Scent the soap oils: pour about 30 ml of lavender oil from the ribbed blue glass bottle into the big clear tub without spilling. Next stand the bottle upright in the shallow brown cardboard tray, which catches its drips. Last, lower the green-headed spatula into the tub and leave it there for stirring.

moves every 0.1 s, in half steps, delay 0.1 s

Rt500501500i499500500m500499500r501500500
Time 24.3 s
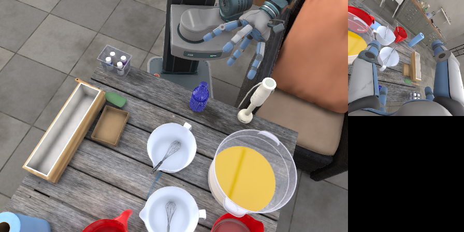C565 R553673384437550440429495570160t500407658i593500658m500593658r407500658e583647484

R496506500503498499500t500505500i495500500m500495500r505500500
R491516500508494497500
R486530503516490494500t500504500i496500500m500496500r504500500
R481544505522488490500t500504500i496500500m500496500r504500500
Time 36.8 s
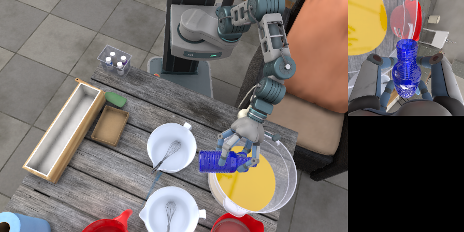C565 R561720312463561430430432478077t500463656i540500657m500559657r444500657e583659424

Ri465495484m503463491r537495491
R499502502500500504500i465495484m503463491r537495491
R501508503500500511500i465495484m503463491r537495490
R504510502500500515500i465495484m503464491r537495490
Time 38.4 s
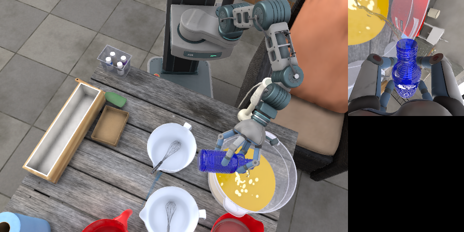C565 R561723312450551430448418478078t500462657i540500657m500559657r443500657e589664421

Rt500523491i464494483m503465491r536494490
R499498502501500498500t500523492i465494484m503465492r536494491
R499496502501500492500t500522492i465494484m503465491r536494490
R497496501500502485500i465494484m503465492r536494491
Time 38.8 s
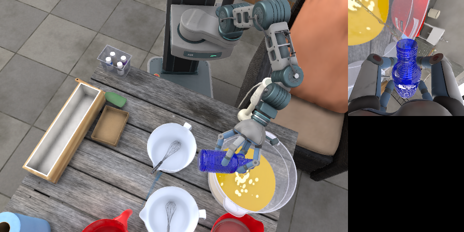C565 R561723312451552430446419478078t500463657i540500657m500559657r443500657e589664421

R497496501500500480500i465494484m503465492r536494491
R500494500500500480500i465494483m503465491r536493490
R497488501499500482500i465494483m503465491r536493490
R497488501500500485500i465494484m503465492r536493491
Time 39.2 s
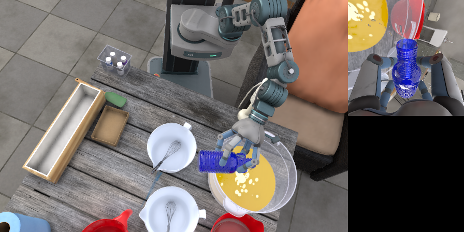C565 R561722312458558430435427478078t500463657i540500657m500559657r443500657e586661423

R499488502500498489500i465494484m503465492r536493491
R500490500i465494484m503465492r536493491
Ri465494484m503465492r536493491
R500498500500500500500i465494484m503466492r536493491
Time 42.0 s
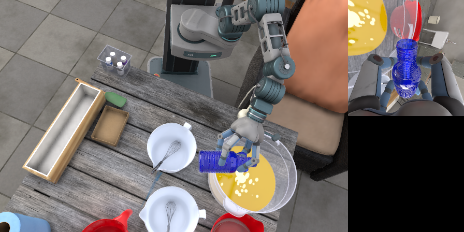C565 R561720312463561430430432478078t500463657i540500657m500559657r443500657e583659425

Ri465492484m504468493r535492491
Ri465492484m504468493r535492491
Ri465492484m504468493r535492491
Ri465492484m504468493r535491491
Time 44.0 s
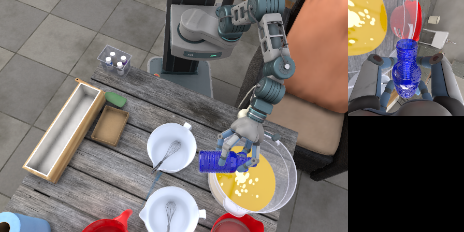C565 R561720312463561430430432478078t500463657i540500657m500559657r443500657e583659425

Ri465491484m505469493r534491491
Rt500522492i465491484m505469493r534490491
Ri465491484m505469493r534490491
Ri465491484m505469493r534490491
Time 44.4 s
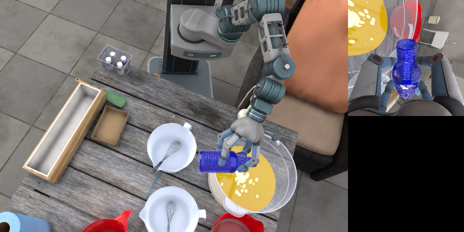C565 R561720312463561430430432478078t500463657i540500657m500559657r443500657e583659425

Rt500521492i465491484m505469493r534490491
Ri465491484m505469493r534490491
Ri465491484m505470493r534490491
Ri465491484m505470493r534490491
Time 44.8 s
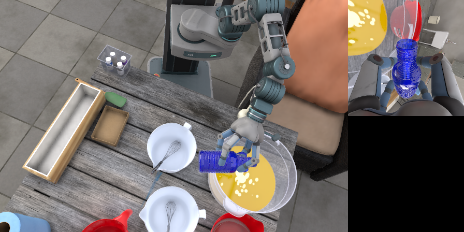C565 R561720312463561430430432478078t500463657i540500657m500559657r443500657e583659425

Ri465491484m505470494r534490491
Ri465491484m505470494r534490491
Ri465491484m505470494r534490491
Ri465491484m505470494r534490491
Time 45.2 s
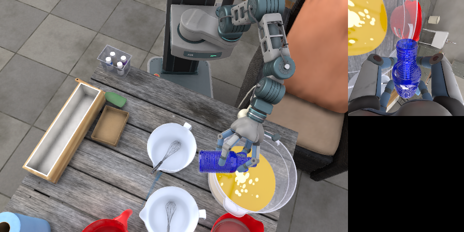C565 R561720312463561430430432478078t500463657i540500657m500559657r443500657e583659425

Ri465491484m505470494r534490491
Ri465491484m505470494r534490491
Ri465491484m505470494r534490491
Ri465491484m505470494r534490491
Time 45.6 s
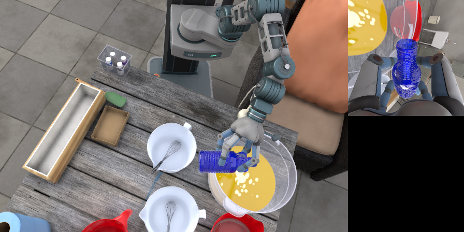C565 R561720312463561430430432478078t500463657i540500657m500559657r443500657e583659425

Ri465491484m505470494r534490491
Ri465491484m505470494r534490491
Ri465490484m505470494r534490491
Ri465490484m505471494r534490491
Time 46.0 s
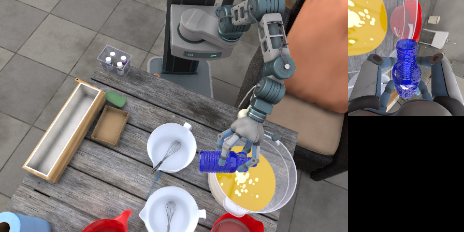C565 R561720312463561430430432478078t500463657i540500657m500559657r443500657e583659425

Ri465490484m505471494r534489491
Ri465490484m505471494r534489491
Ri465490484m505471494r534489491
Ri465490484m505471494r534489491
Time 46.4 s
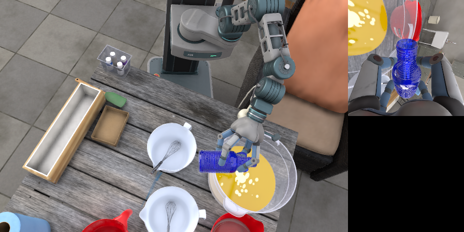C565 R561720312463561430430432478078t500463657i540500657m500559657r443500657e583659425

Ri465490484m505471494r534489491
Ri465490484m505471494r534489491
Ri465490484m505471494r534489491
Ri465490484m505471494r534489491
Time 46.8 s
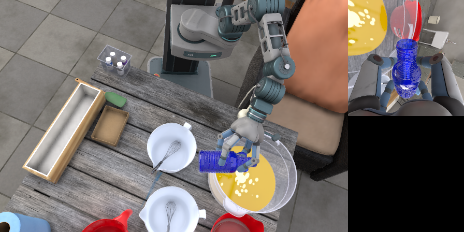C565 R561720312463561430430432478078t500463657i540500657m500559657r443500657e583659425

Ri465490484m505471494r534489491
Ri465490484m505471494r534489491
Ri465490484m505471494r533489491
Ri465490484m505471494r533489491
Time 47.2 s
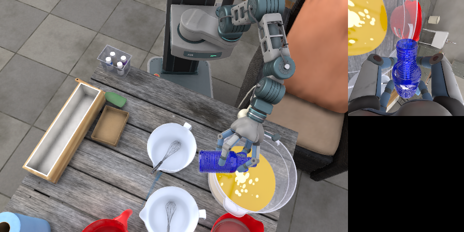C565 R561720312463561430430432478078t500463657i540500657m500559657r443500657e583659425

R499500502500500504500i465490484m505471494r533489491
R501506503500502511500i465490484m505471494r533489491
R502510501498502514500i465490484m505471494r533489491
R503508499499500517500i465489484m505471494r533489491
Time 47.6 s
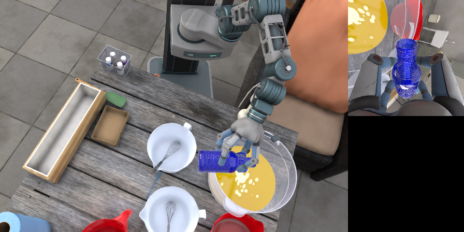C565 R561721312460559430433429478078t500463657i540500657m500559657r443500657e584660424

R502504501501500518500i465489484m505471494r533489491
R502500501501500518500i465489484m505471494r533489491
R502500501499500517500i465489484m506471494r533489491
R502500501499500513500i465489484m506471494r533489491
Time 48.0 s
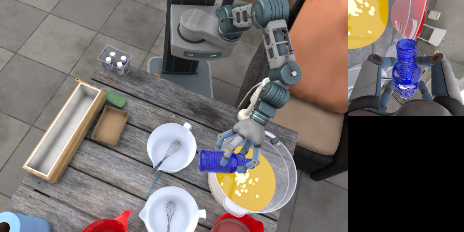C565 R561722312453554430442421478078t500463657i540500657m500559657r443500657e587662422

R501500503500500509500i465489484m506471494r533489491
R499498502501500507500i465489484m506471494r533489491
Ri465489484m506471494r533489491
R498498499499500502500i465489484m506471494r533489491
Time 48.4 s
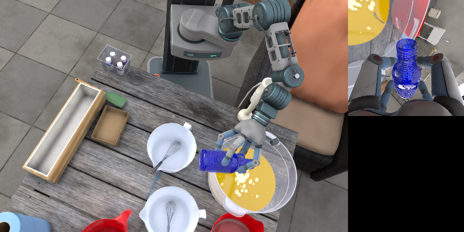C565 R561723312450551430447418478078t500463657i540500657m500559657r443500657e589664421

R497498501499500497500i465489484m506471494r533489491
R499498502499500493500i465489484m506471494r533489491
R499496502499500487500i465489484m506471494r533489491
R499496502500500480500i465489484m506471494r533489491
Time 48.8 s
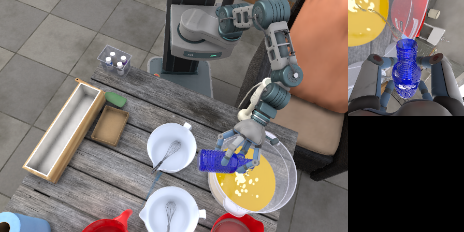C565 R562723312452552430444420478078t500463657i540500657m500559657r443500657e588663421

R496494500501500478500i465489484m506471494r533489491
R498488499500500480500i465489484m506471494r533489491
R500486500500500485500i465489484m506471494r533489491
R499488502500500489500i465489484m506471494r533489491
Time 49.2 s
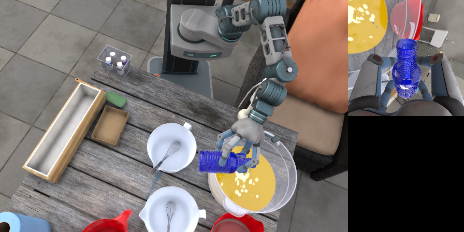C565 R561721312460559430433429478078t500463657i540500657m500559657r443500657e584660423

R499492502i465489484m506471494r533489491
R499494502498498499500i465489484m506471494r533489491
Ri465489484m506471494r533489491
Ri465489484m506471494r533489491
